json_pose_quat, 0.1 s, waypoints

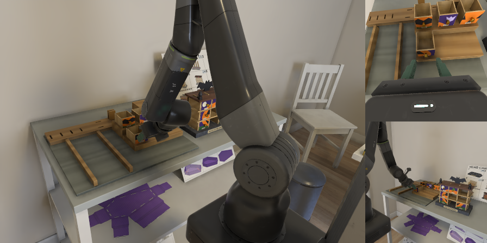R 509 31 82, 71 -1 -71, -1 -100 0, 52. Base. Camera -162 448 547, 68 -58 -45, -62 -78 7
{"arm": {"position": [0.509, 0.031, 0.082], "rotation": [0.002, 0.924, -0.003, 0.382], "gripper": 0.052}, "base": [0.000, 0.000, 0.000]}

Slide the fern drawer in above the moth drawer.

{"arm": {"position": [0.515, 0.032, 0.076], "rotation": [0.002, 0.923, -0.007, 0.385], "gripper": 0.022}, "base": [0.000, 0.000, 0.001]}
